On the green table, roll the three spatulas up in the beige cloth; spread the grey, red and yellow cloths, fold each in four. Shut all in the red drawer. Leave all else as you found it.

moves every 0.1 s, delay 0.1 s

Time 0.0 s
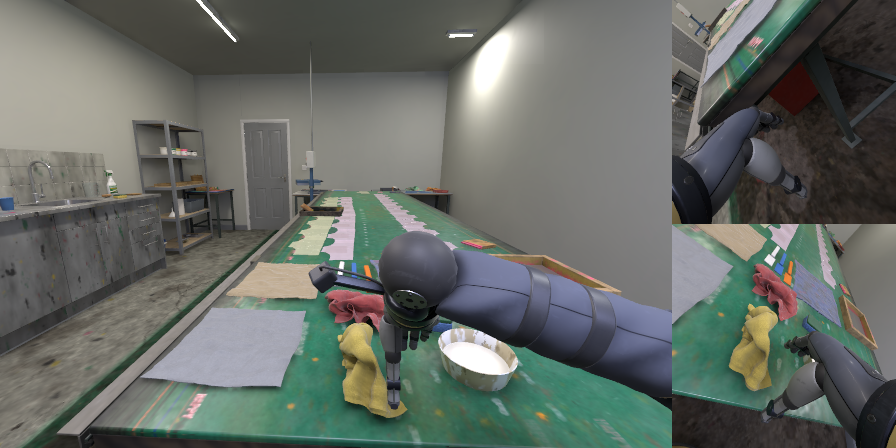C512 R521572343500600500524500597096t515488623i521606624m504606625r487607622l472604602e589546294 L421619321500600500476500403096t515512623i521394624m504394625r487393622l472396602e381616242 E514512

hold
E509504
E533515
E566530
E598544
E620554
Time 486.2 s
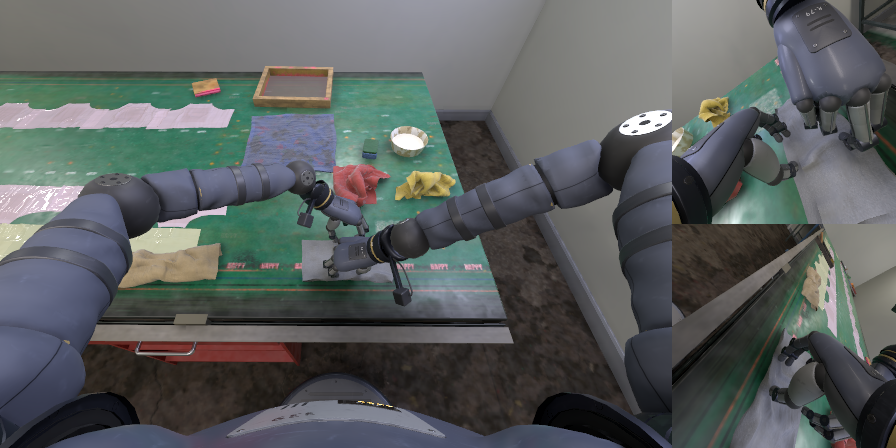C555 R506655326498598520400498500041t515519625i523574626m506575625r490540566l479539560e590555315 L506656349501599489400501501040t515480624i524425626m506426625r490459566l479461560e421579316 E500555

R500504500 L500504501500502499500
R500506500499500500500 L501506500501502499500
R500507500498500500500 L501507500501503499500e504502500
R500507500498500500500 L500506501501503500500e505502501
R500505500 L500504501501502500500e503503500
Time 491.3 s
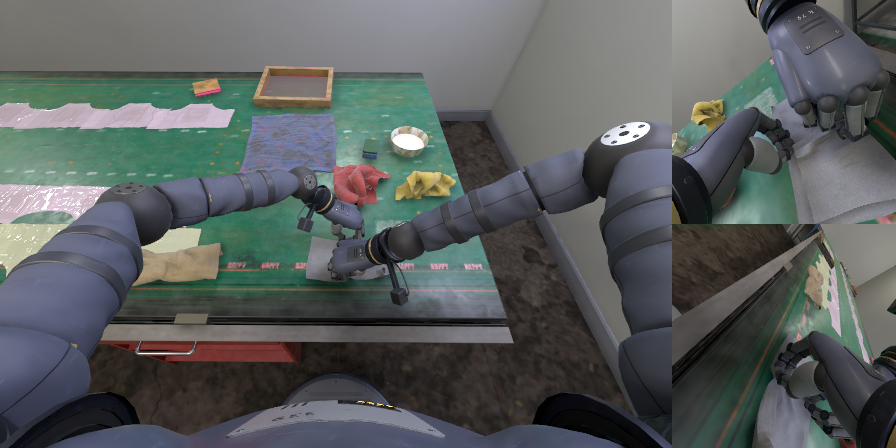C555 R505660327497598518400497500000t516543622i524559625m506555624r490543557l478542551e589558316 L507661350503600491400503506000t516456622i524444624m506447623r490457556l478458551e425583315 E500555

Lm500505498
Rr499501499 L498507500i498509497
hold
L498506500m500506497
Lt502487494
Li499510497
hold
Lt501486494
Lt501486494
R504505500 L498506499
R504504500 L498504499
R504501500 L498502500
R504499500t502513495 L498499500
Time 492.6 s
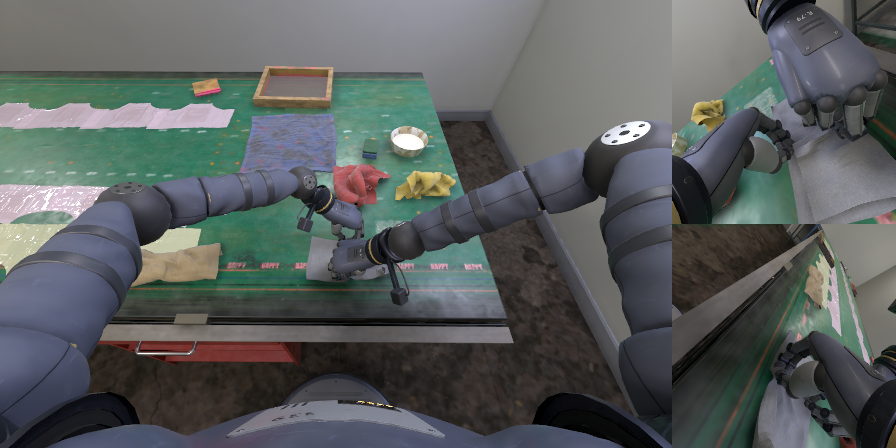C555 R506660326497598518400497500000t516543622i524558625m506555624r489543556l478542551e589558315 L507660350502600491400503506000t516456622i524445625m506447623r490457556l478458551e424583315 E500555

R502496500i498490497m500492496 L499496500
R500494500t501510496i498493498m500493497 L499494500
R499493500t500504499i499496499m500496499 L499493500m499506497
R500493500t500503499i499497499m500497499 L500493500
R500493500 L500494499
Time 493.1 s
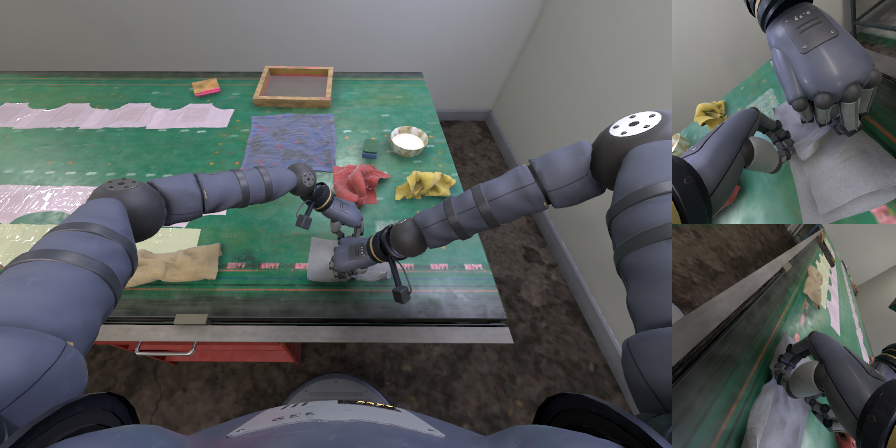C555 R506657326498598518400498500000t516542622i524555625m506555625r489543556l478542551e589555315 L506658350502600491400502506000t516456622i524445625m506447623r490457556l478458551e423581315 E500555

R500494500 L500494499
R500494500i499496499 L500494500500499500500
R500494500 L500493500
R500494499 L500493500
R500494499500500499500 L500493500500499500500
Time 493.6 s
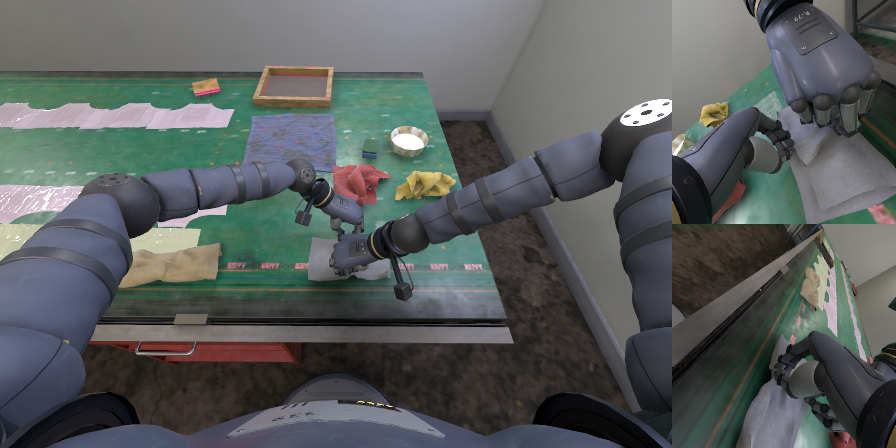C555 R506654326498598518400498500000t516542622i523555625m506555625r489543556l478542551e589552315 L506654350502600491400502505000t516456622i524445625m506447623r490457556l478458551e422579316 E500555

R501494500 L499494500
R500494500 L499494500500499501500
R500494500 L499493500
R500494500 L500493500501499500500
R500494500499500499500 L500495500
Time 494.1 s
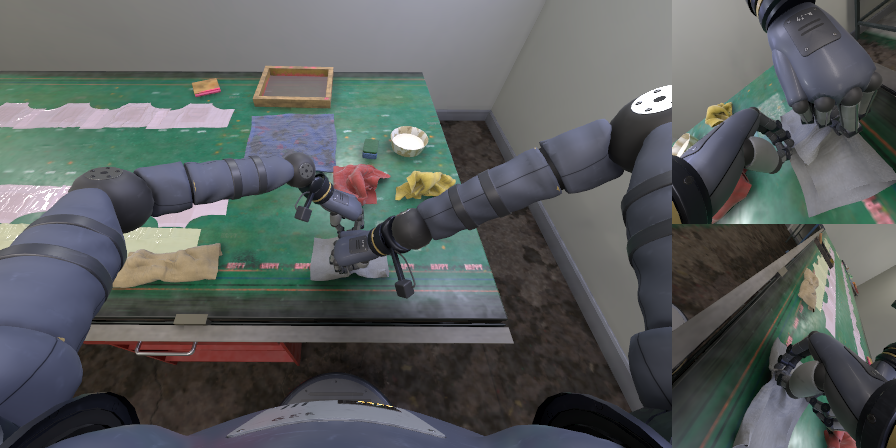C555 R507650326499598518400499500000t516542622i523555625m506555625r489543556l478542551e588548315 L506650350501600491400501503000t516456622i524445625m506447623r490457556l478458551e420577316 E500555

R500495500 L500496499500499500500
R500497500 L499497500
hold
hold
hold
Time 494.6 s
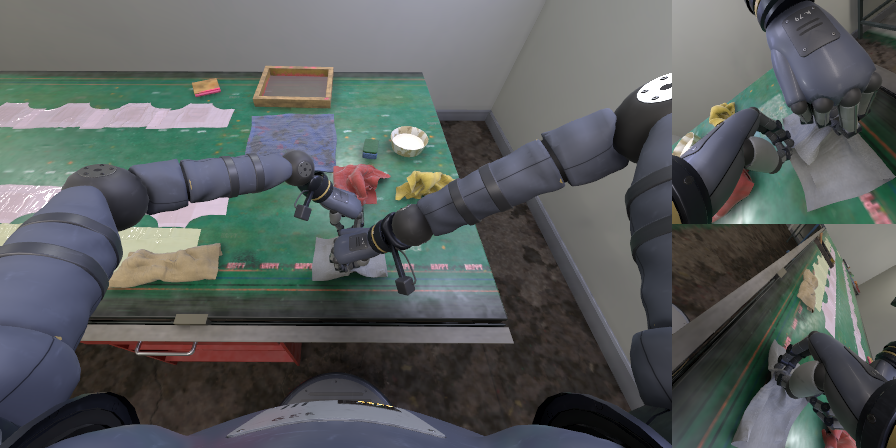C555 R507648326500599517400500500000t516542622i523555625m506555625r489543556l478542551e587544316 L506649350501600491400501502000t516456622i524445625m506447623r490457556l478458551e419575316 E500555

R500497500 L500496500e500494502
R500493500 L500492499
R500489499501500500500 L500489499
R499487498 L499488499
R499486499 L499486499
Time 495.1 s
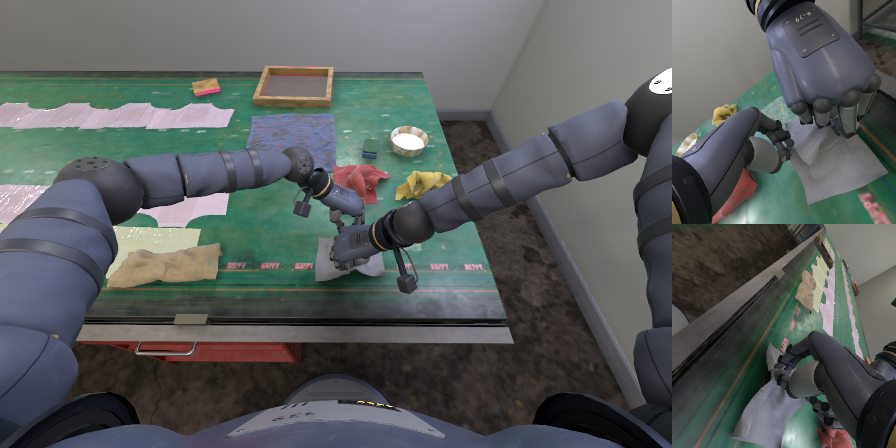C555 R507645326500598518400500500000t516542622i523555625m506555625r489543556l478542551e587542315 L506645349501600491400501502000t516456622i524445625m506447623r490457556l478458551e418573317 E500555

R499487499 L499487499
R499488498 L499488499
R499490498 L499489499
R498491499 L499490498
R498492498 L498492498
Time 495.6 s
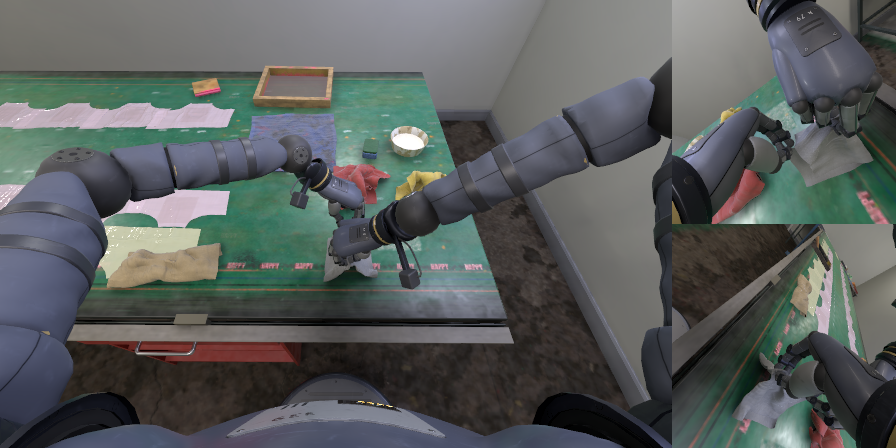C555 R506638325500598518400500500000t516542623i523555625m506555625r489543556l478542551e587535314 L505638349501600492400501502000t516456622i524445625m506447623r490457556l478458551e416569317 E500555

R496492497 L496492497
R495492497 L495492497
R493492496 L493492496
R492493495 L492493495
R491493494 L491494495e490493497
